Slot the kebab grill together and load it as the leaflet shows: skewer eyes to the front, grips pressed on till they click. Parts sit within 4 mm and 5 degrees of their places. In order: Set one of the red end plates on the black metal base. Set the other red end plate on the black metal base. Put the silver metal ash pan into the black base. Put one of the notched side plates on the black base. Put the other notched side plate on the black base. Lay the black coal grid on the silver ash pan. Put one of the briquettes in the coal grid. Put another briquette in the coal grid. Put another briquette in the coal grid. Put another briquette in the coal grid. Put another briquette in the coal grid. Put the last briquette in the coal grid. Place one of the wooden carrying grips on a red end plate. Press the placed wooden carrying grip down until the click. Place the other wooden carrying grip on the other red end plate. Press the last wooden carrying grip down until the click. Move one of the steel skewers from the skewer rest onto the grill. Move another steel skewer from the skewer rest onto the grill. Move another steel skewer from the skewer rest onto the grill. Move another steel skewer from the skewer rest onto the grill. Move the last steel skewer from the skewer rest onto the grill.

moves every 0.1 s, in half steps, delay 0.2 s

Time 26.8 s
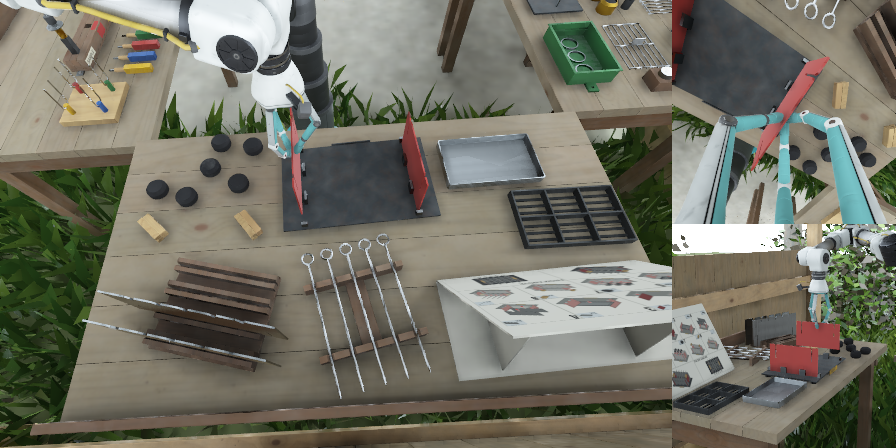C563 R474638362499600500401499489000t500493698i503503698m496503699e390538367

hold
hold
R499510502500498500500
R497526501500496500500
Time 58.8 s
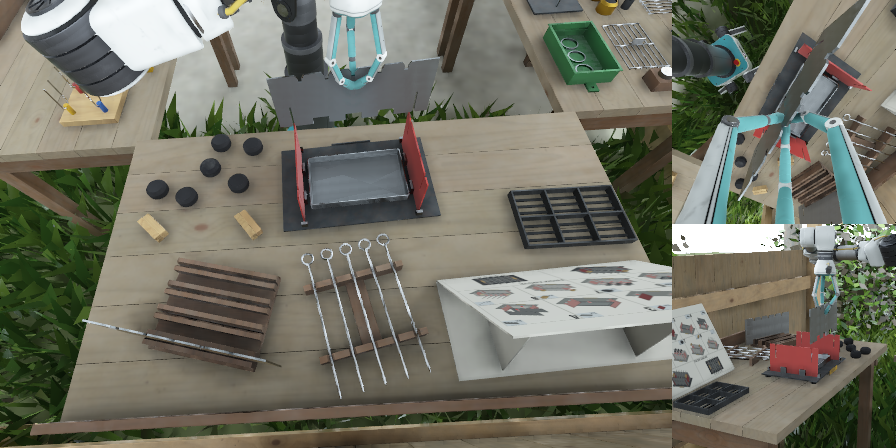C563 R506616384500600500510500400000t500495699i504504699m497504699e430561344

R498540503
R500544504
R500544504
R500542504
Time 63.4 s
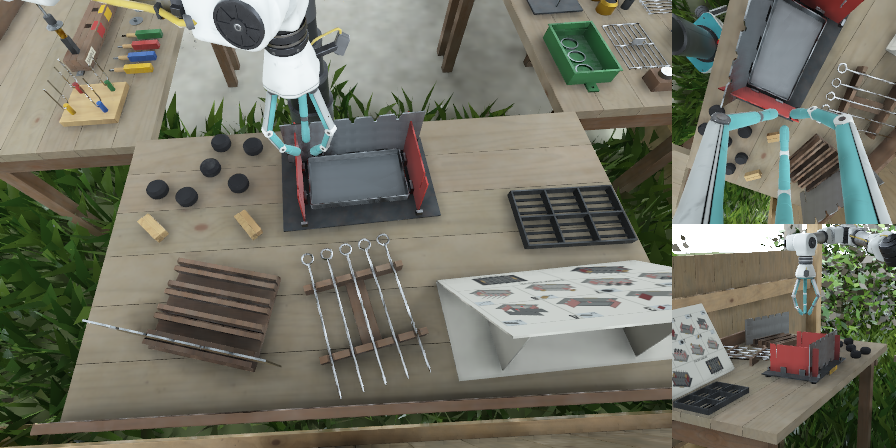C563 R482622349500600501499501400022t500483699i515509699m485509699e396539362

R412506381498510499500
R414506382498510499500
R416506383497510501500
R416506383497510501500
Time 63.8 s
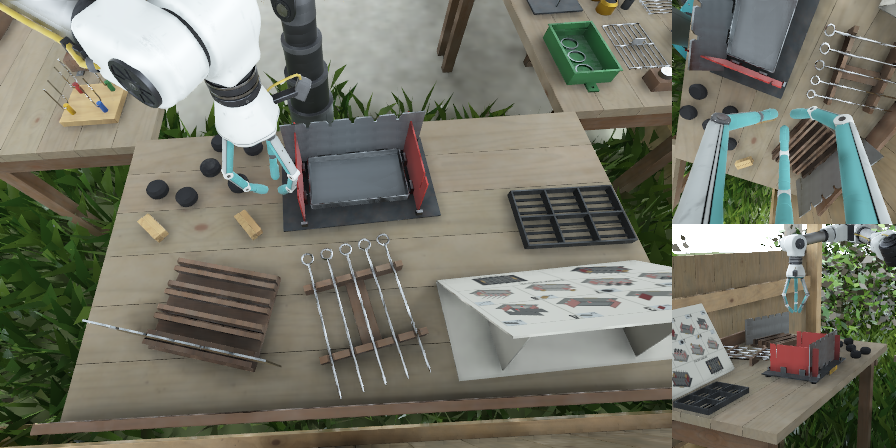C563 R468623329501600501494501400022t500483699i515509699m485509699e390535368

R415506380497510501500e506514490
R415506380499510502500e513520482
R415506380499508502500e520526474
R417506381499508502500e523528472
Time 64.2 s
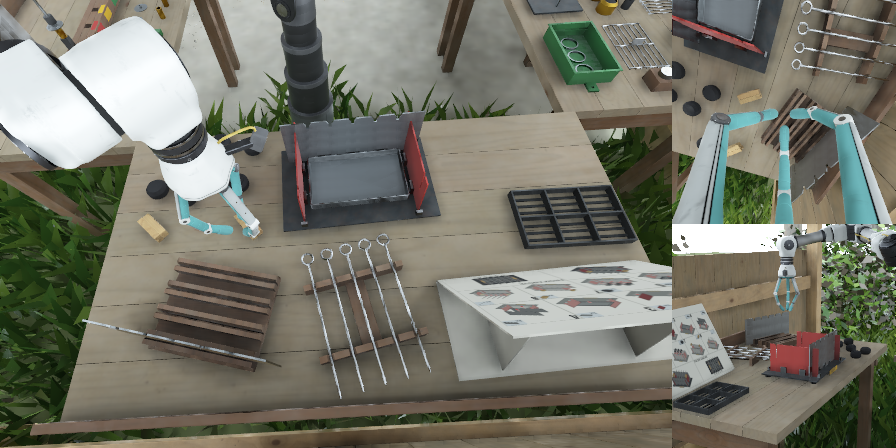C563 R455625310501600501489501401022t500483699i515509699m485509699e389534369

R417506384497508501500
R421504391497508501500
R427504399497508501500
R439504418497508501500
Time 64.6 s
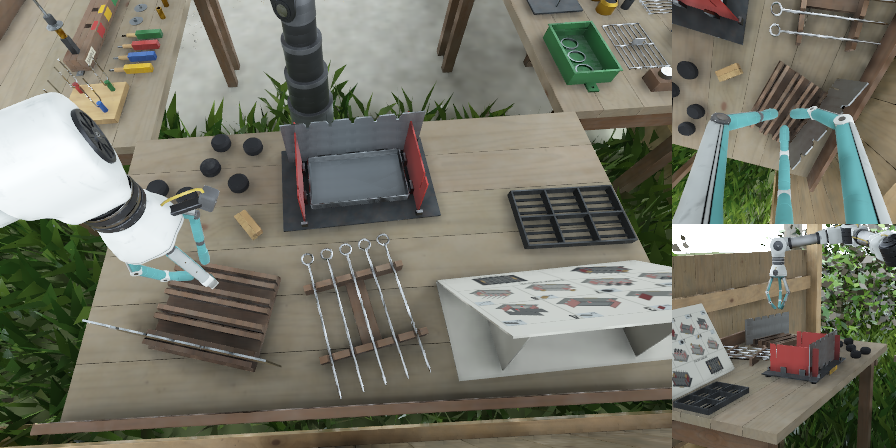C563 R442626291501600501484501401022t500483699i515509699m485509699e392538366

R453502438
R473500463
R487498483
hold
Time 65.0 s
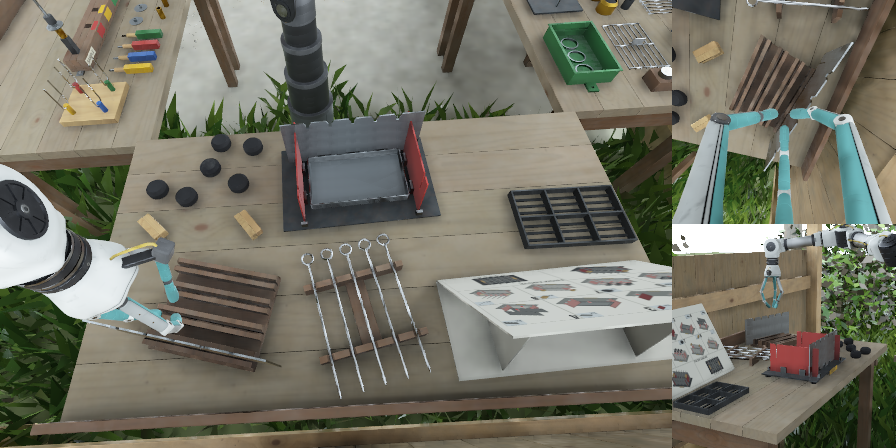C563 R433627278501600500480501402022t500483699i515509699m485509699e396542361

R499496502
hold
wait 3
R501496503
hold
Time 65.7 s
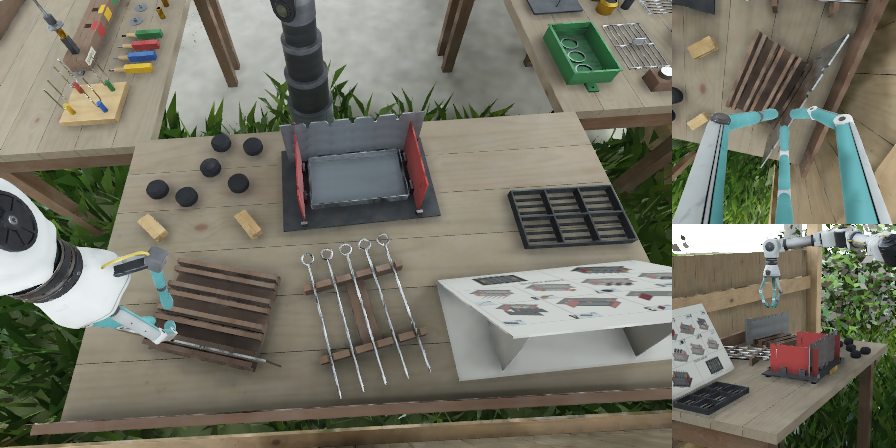C563 R432627276500600500480500402022t500483699i515509699m485509699e397542360

hold
R498510487
R493524473
R491546460502502501500
R491562460
R494574471
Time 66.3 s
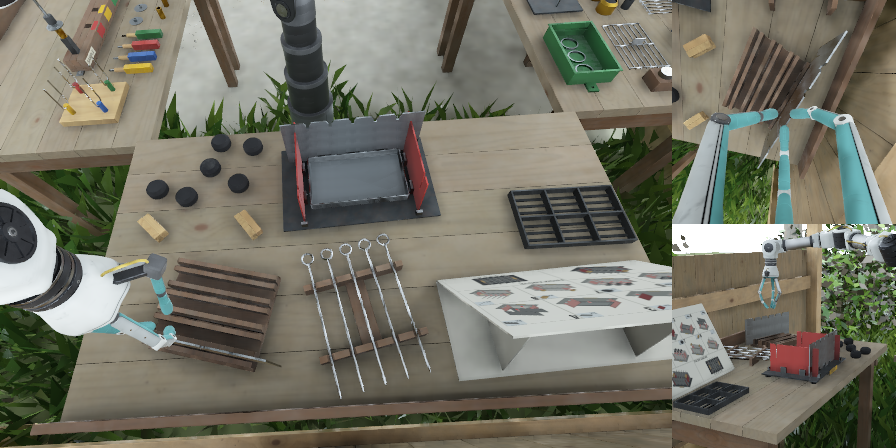C563 R431629274500600500480500402022t500483699i515509699m485509699e399543359

R496578486
R499572497
R501560503
R500540504
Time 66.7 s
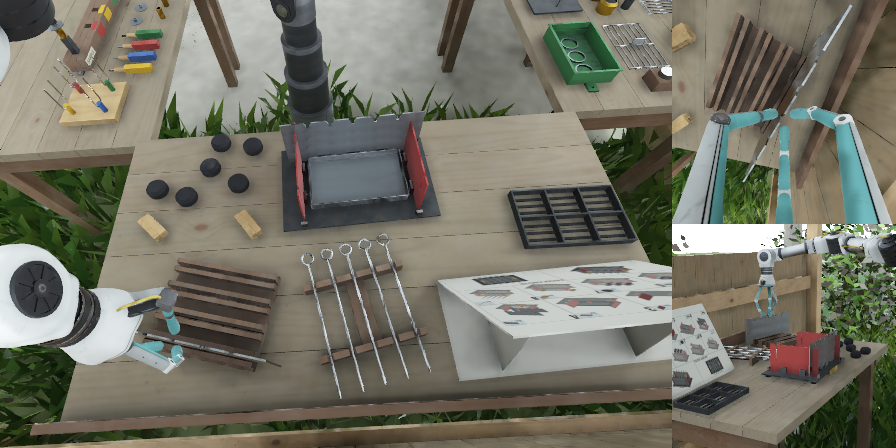C563 R430641269500600501479501402022t500483699i515509699m485509699e405549354

hold
hold
hold
hold
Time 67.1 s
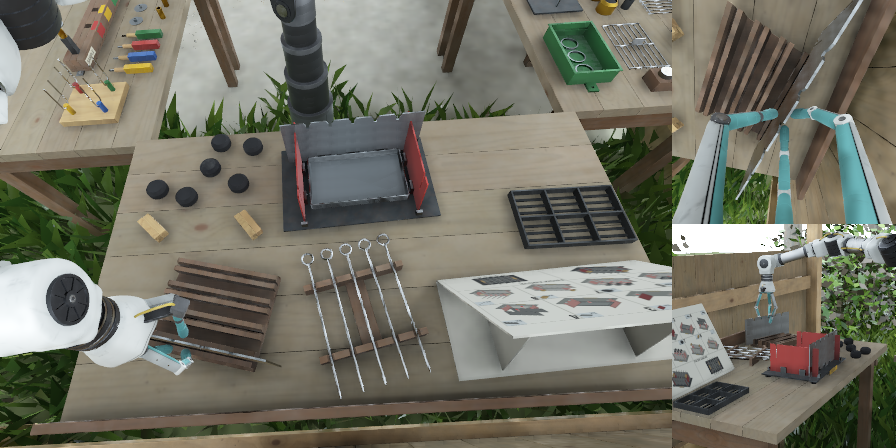C563 R430648269500600501479501402022t500483699i515509699m485509699e406551353

Rt500502500i498498500m502498500
Rt500505500i496497500m503497500
Rm504497500
Rt500505500i496498500m504498500
Rt500505500i496498500m504498500
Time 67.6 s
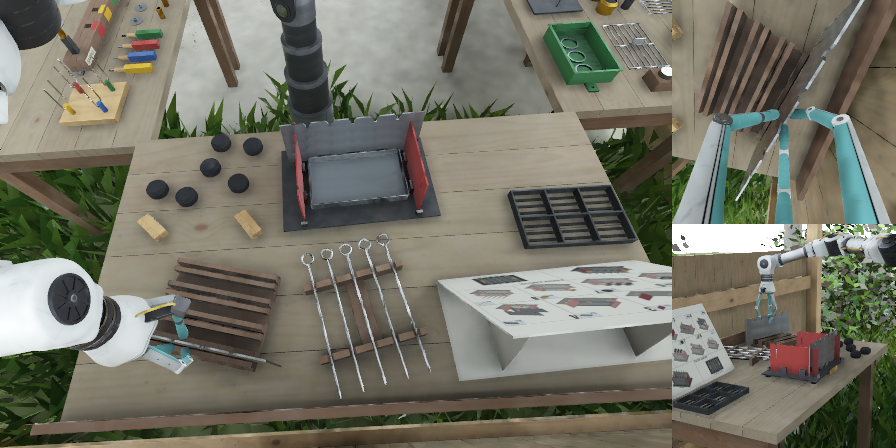C563 R430648269500600501479500402015t500486699i512507699m488507699e406551353

Rt500505500i496498500m504498500
Rt500505500i496498500m504498500
Rt500499500i496497500m504497500
Rt500499500i501499500m504497500
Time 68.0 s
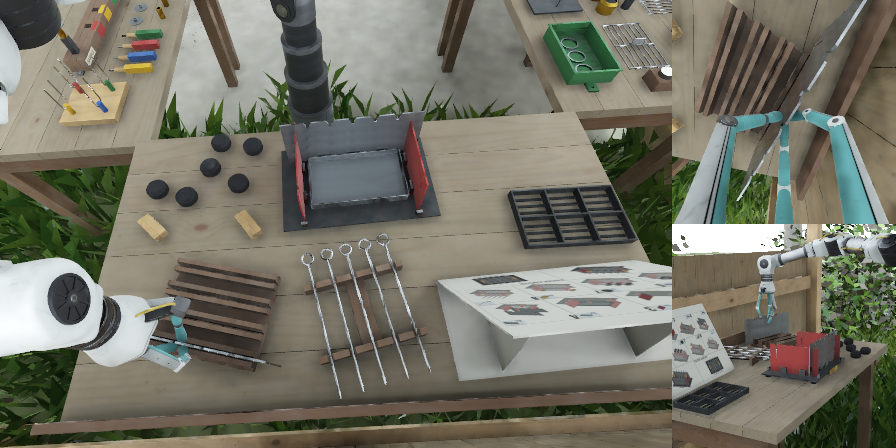C563 R430648269500600501479500402005t500491700i507505699m492505700e406551353

Rm504496500
Rt500515495i484491493m515491493
Rt500528488i468482483m529483482
R501494503t500537482i458476473m540476472
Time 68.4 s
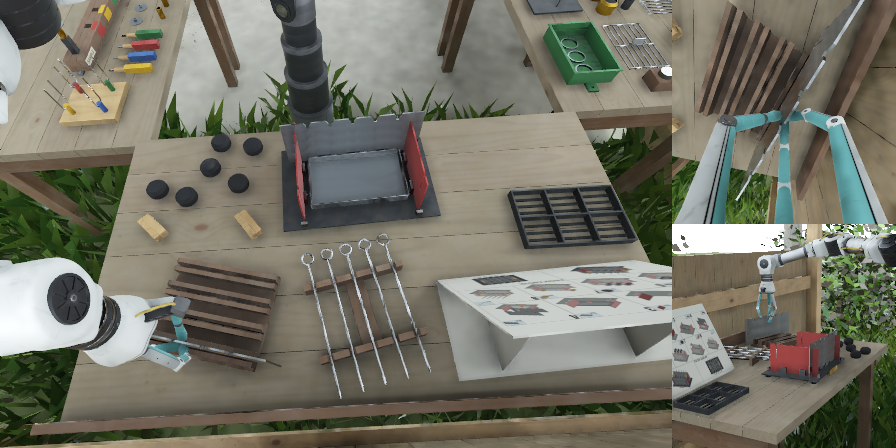C563 R430648269500600501479500402003t500490700i507504700m496503700e406551353

R500478504t500535482
R500458504
R501430505
R502406508
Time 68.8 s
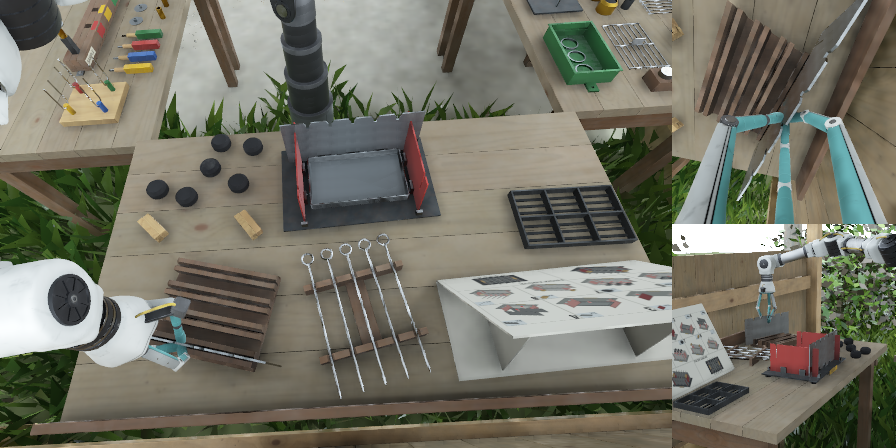C563 R430648269500600501480501402000t500494699i504503699m497503699e406551353

R510390518498498499500
R524388530e485484510
R548396552500494500500e480484514
R568408570500492500500
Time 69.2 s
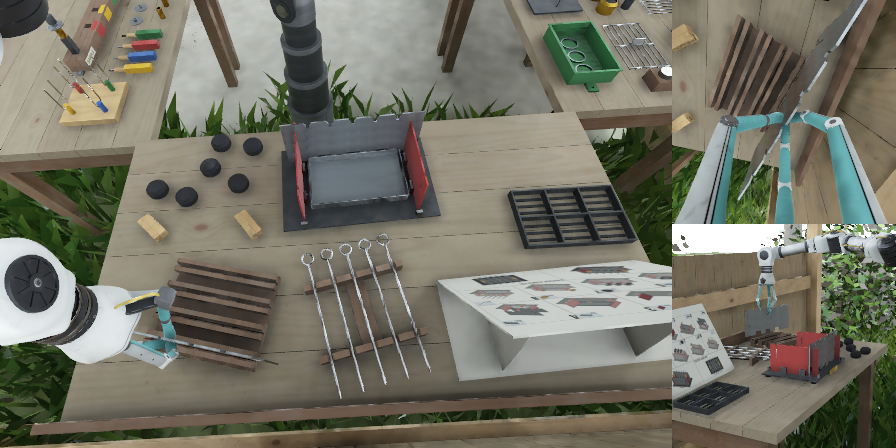C563 R431636269500600500480500402000t500494698i504503699m497503699e404548355

R587424588500490500500
R597438599500490500500
R602452607500490500500
R607462610501488498500
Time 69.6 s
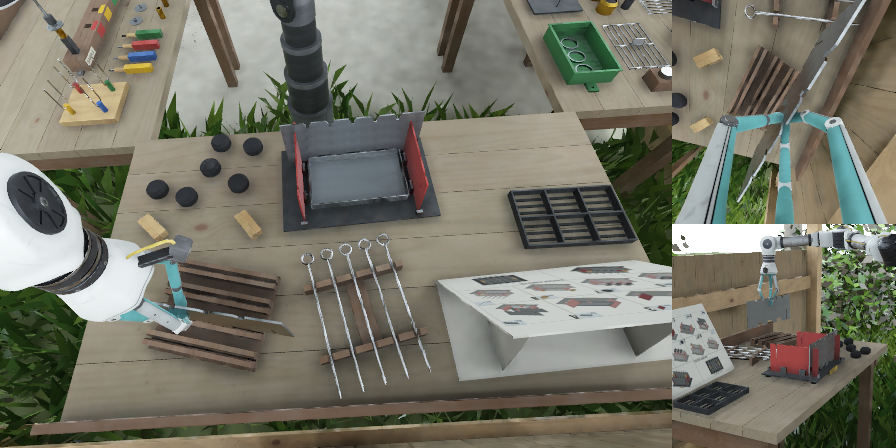C563 R442623279500600500484500401000t500494698i504503699m497503699e399543359

R607470610501488498500
R609476611503488499500e506510494
R609478611503488499500
R609480611501488498500
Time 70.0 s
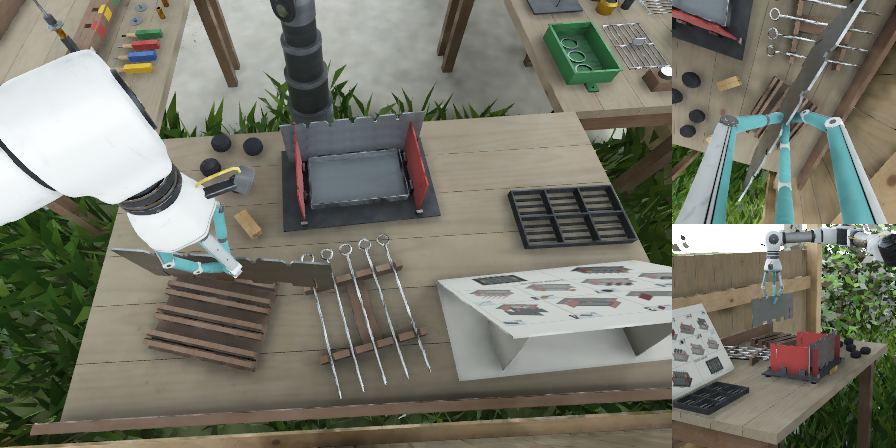C563 R458618295500600500490499400000t500494698i504503699m497503699e396540361

R609482611501488498500
R608482612500488500500
R609482611500488500500
R611482612501488498500
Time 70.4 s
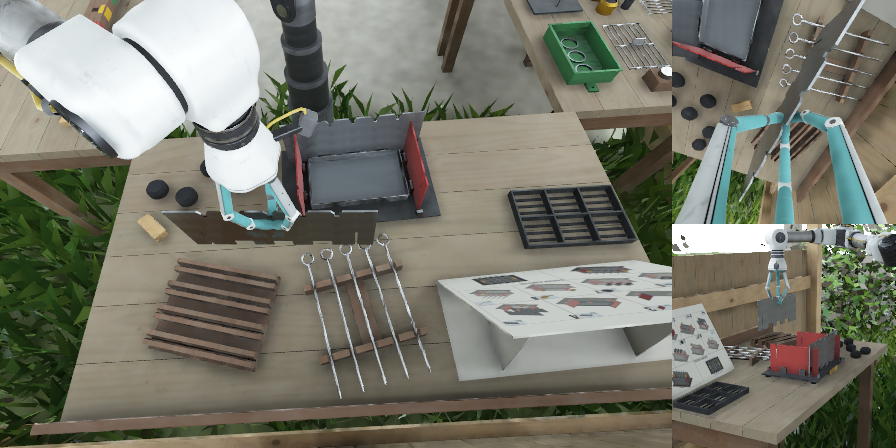C563 R475616312500600500496500400000t500494698i504503699m497503699e398542360

R609482611503488499500
R607482610503488499500
R603482605500488500500
R595484598500490500500
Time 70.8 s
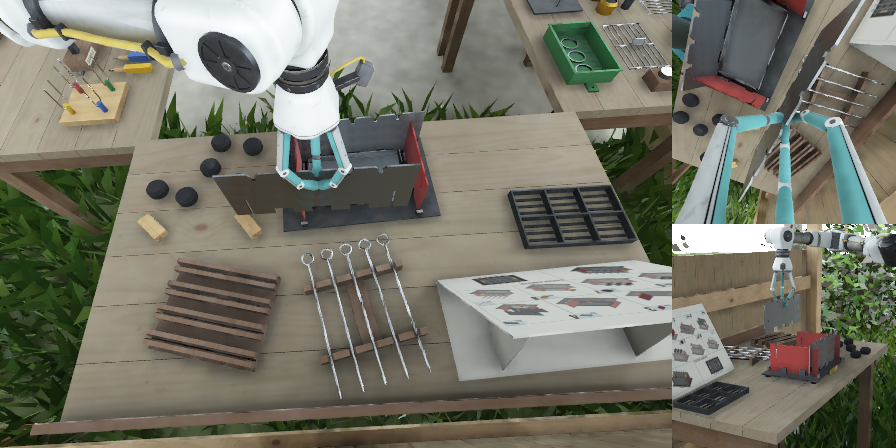C563 R492615329500600500503500400000t500494698i504503699m497503699e405546354

R576490580500492500500
R555498560
R532500537
R514498520501498498500
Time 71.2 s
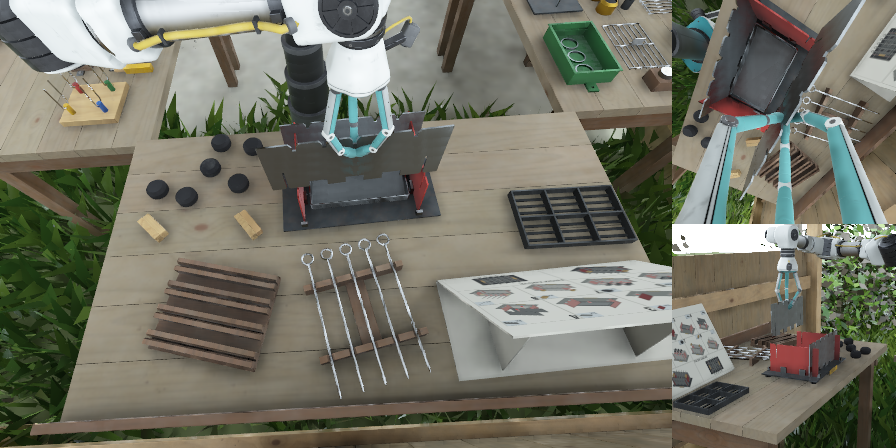C563 R507614343499600500508500400000t500494698i504503699m497503699e418555347

hold
hold
hold
hold
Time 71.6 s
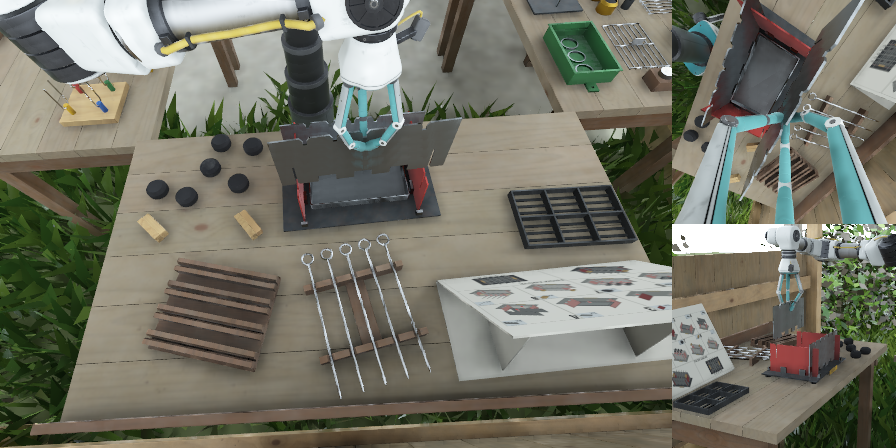C563 R510615346500600500509500400000t500494698i504503699m497503699e422558346

hold
R498492503
hold
hold
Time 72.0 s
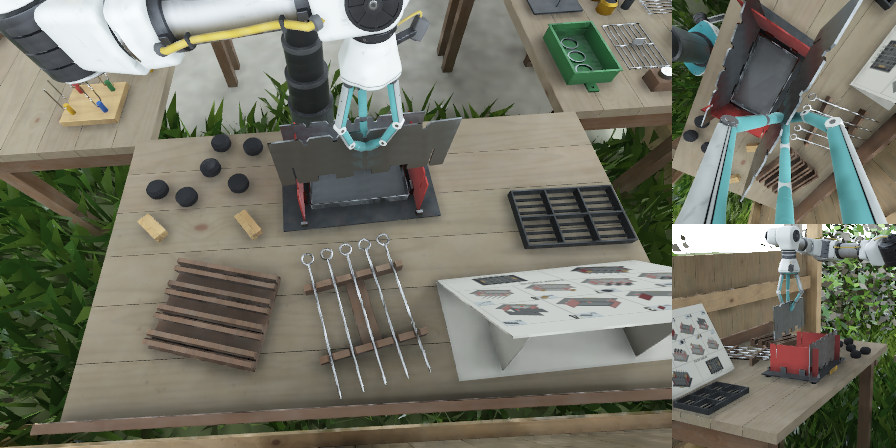C563 R510615346500600501510501400000t500494698i504503699m497503699e422558346

R496506502500504500500
R496520500500508500500
R496532500
R497536501
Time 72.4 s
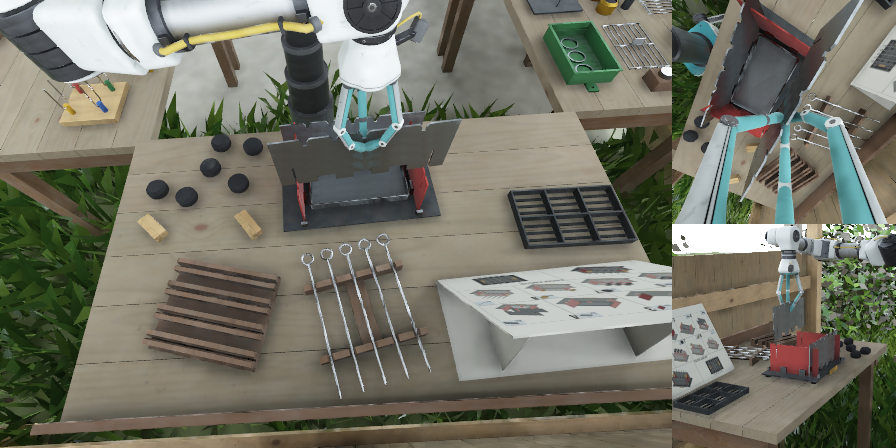C563 R509616346500600501509501400000t500494698i504503699m497503699e422558346

R498540503
R500544504
R500546504
R500542504
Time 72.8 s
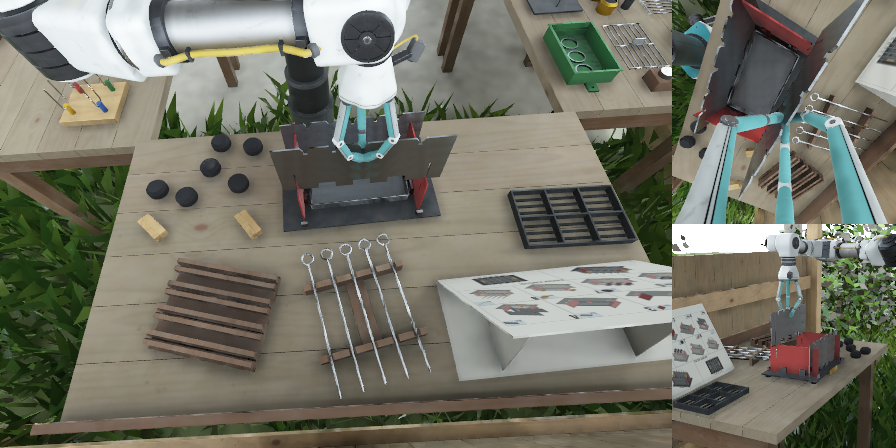C563 R509623345500600501506501400000t500494698i504503699m497503699e421557346

R500528504
hold
hold
hold
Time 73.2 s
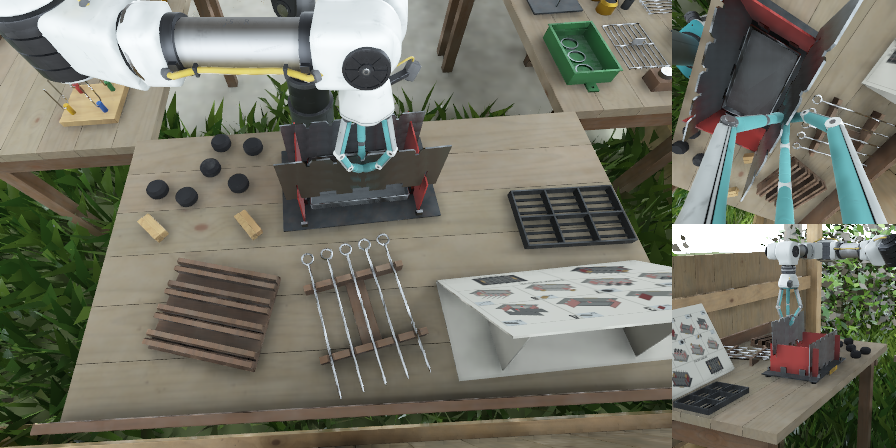C563 R509631345500600501506501400000t500494698i504503699m497503699e420558347

hold
R500500507
R502508508500498500500
R502514508
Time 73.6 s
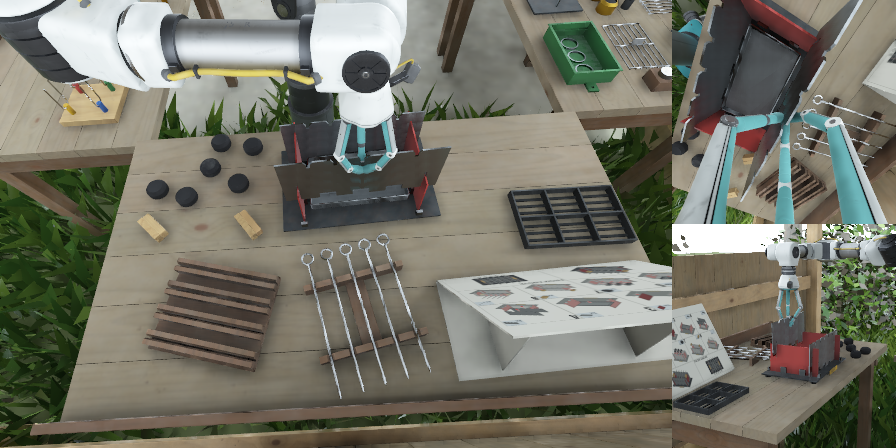C563 R509631345500600501506501400000t500494698i504503699m497503699e420558347

R501514505
R500512504
R500514504
R500518504
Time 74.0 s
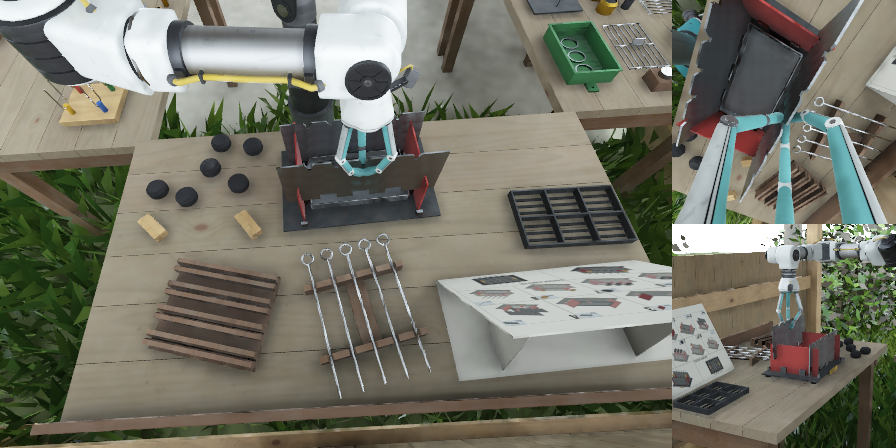C563 R510634346500600501507501400000t500494698i504503699m497503699e421559346

R499526506
R499538506
R499546506
R499546506
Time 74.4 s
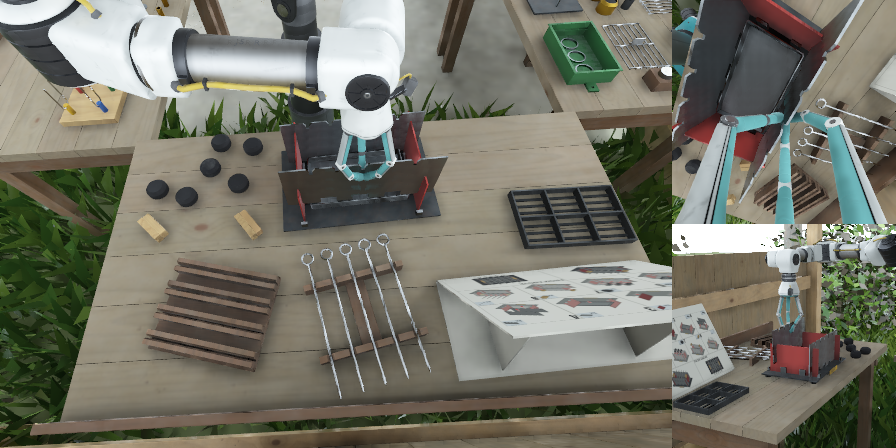C563 R510639346500600501507501400000t500494698i504503699m497503699e421559346

R499540506
R498524503
R500508504
hold
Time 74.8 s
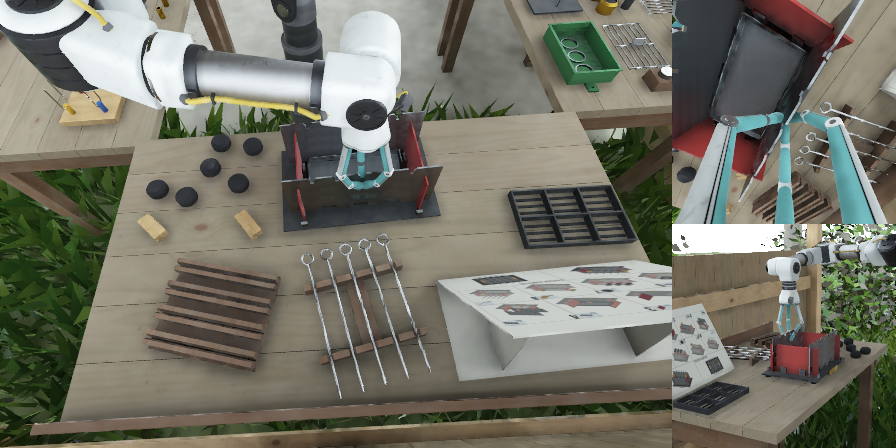C563 R510647346500600501507501400000t500494698i504503699m497504699e422561346

hold
R500498504t500517493i478487489m521487489
R500494504t500499500i500500501m500500501
R500480504i501500500m499500500
R498460503t500499500i501500500m499500500
R499432502t500499500i501500499m499500499
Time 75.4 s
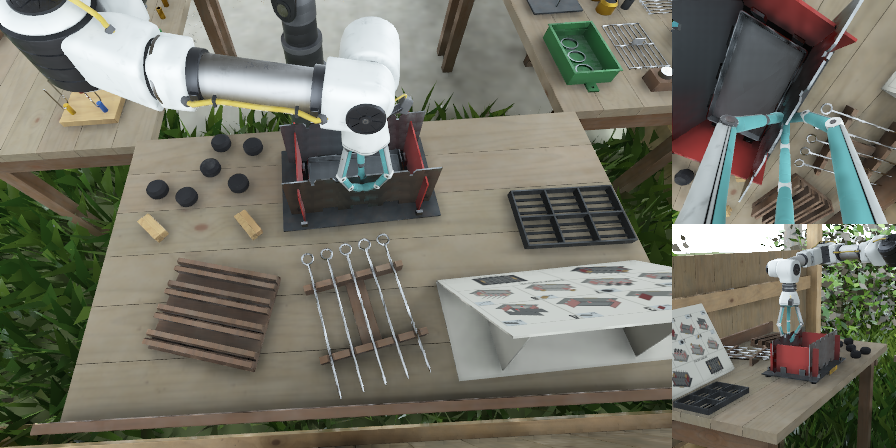C563 R510648346500600501507501400000t500493699i505504699m496504700e422561346

R498412503t500498500i501500499m499500499
R498410503t500491500i508504499m490504499
R500422504t500492500i508504500
R501448503m493503500
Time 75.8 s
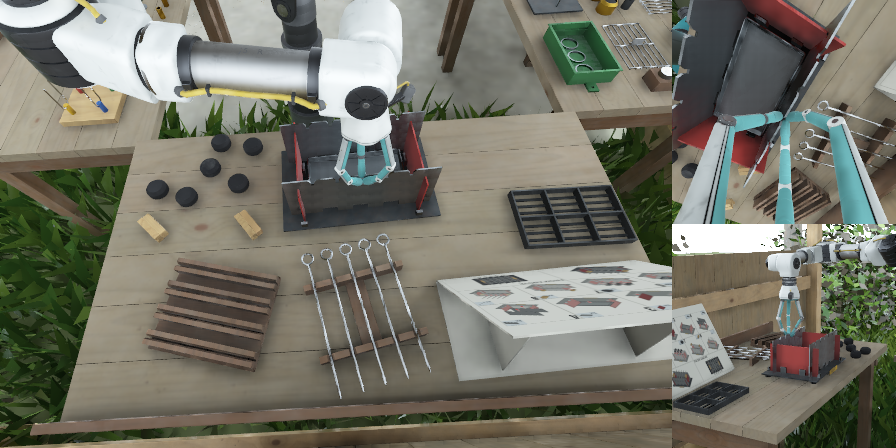C563 R510640346500600501507501400004t500490699i507505699m494506700e421560346

Ri502500501
Rt500500501
Rm500499500
hold
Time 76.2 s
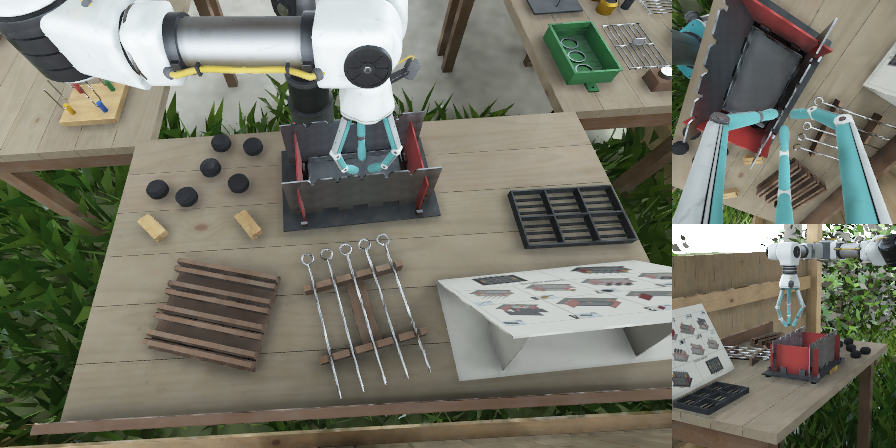C563 R510630347500600501507501400022t500483699i515509699m485509699e421558346

hold
B501501501
B508505506
B519514516
B532524527
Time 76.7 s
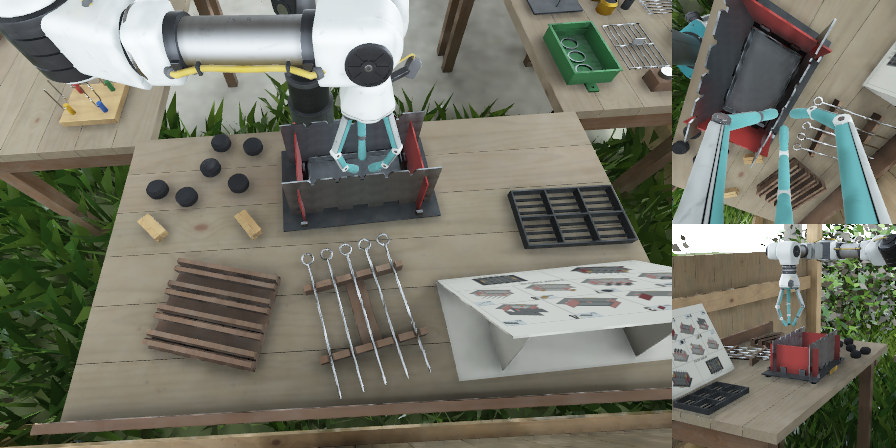C563 R510630347500600501507501400021t500483700i515509700m485508699e421558346

B541532535
B546535538
B544533537
B537527531
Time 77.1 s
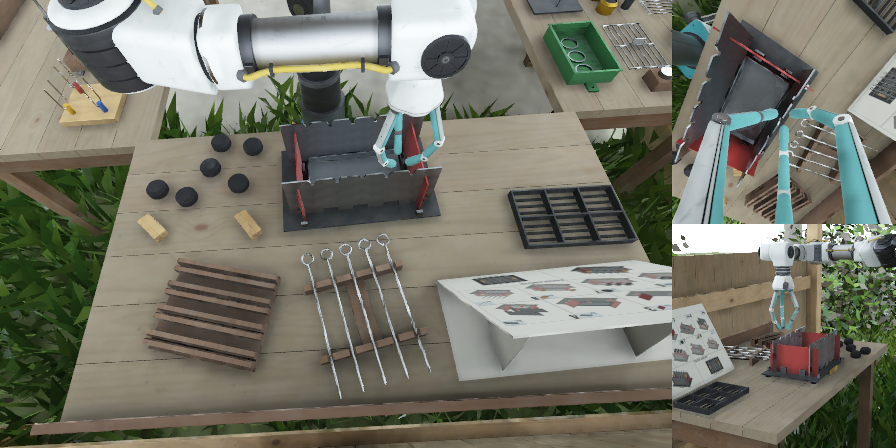C563 R532630351500600501514501401021t500483700i515509700m485508699e445559346

B526517522
R488500493
hold
hold
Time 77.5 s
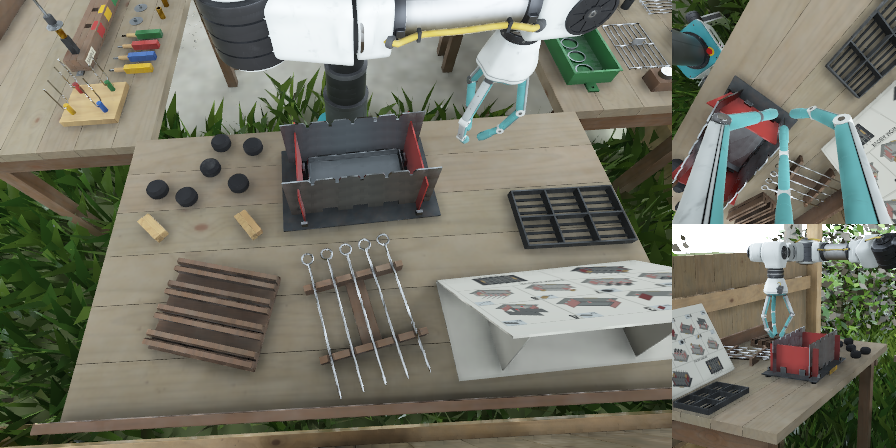C563 R564630364499600500522500403021t500483700i515508700m485508699e476559348

hold
hold
hold
hold
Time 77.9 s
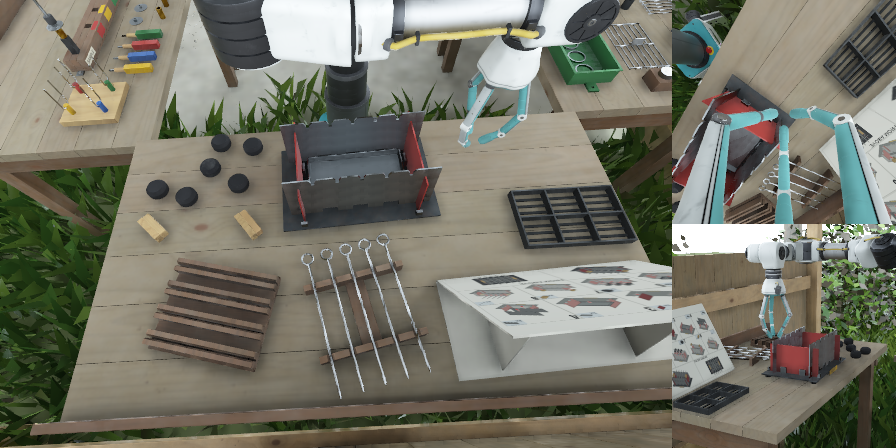C563 R563630361500600501523501403021t500483700i515508700m485508699e475558348

hold
hold
hold
hold
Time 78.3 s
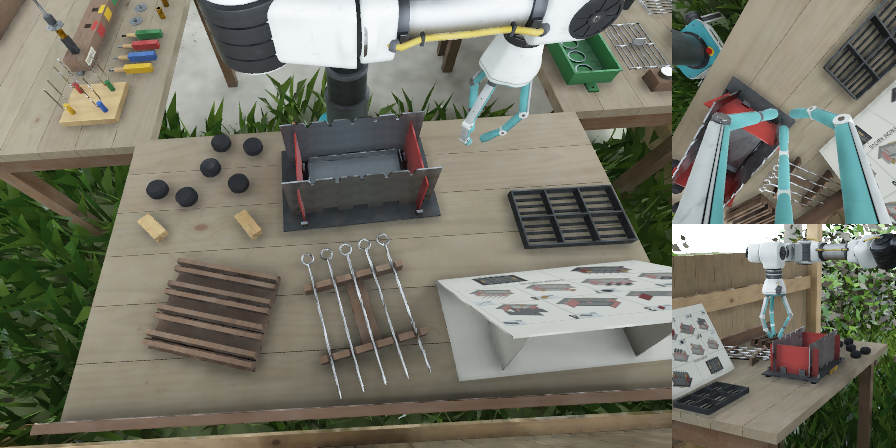C563 R564630362500600501523501403021t500483700i515508700m485508699e476558348

R515504497500502500500
R535510493
R565520485500506500500
R585528478500508500500
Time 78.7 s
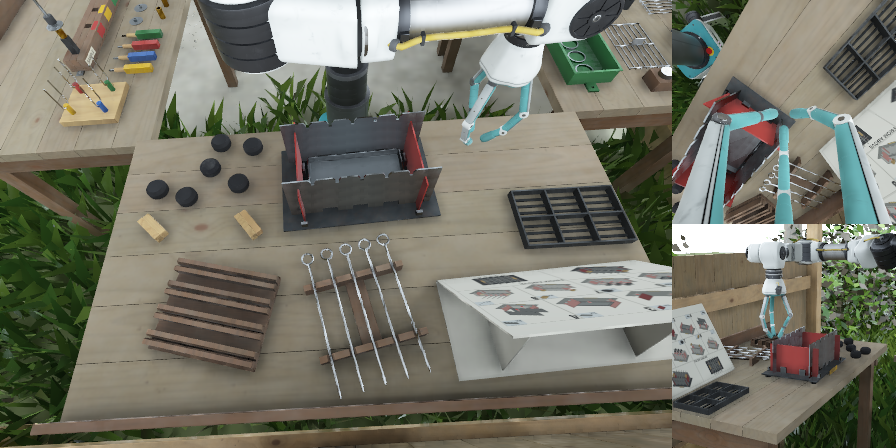C563 R564630362500600501523501403021t500483700i515508700m485508699e476559348

R604536473498508499500
R613540469498510499500
R620542469498510499500
R623542468498510499500
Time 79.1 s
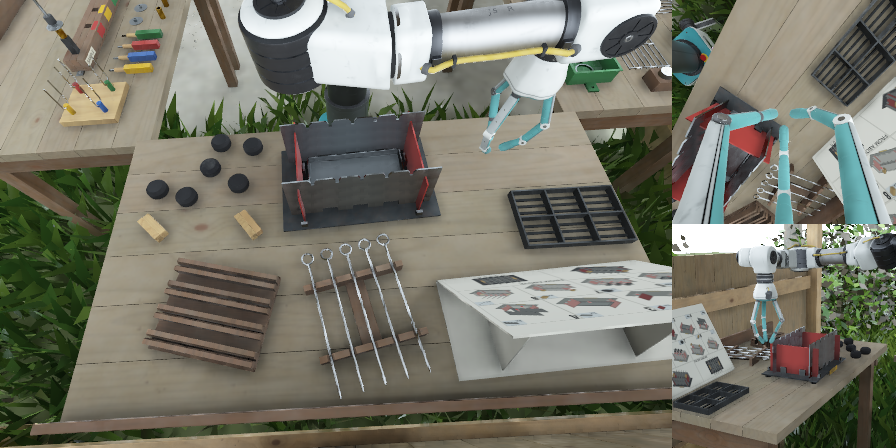C563 R576634358500600501519501402021t500483700i515508700m485508699e488567347

R623544468498510499500
R623542468498510499500
R623544468498510499500
R620542469497510498500
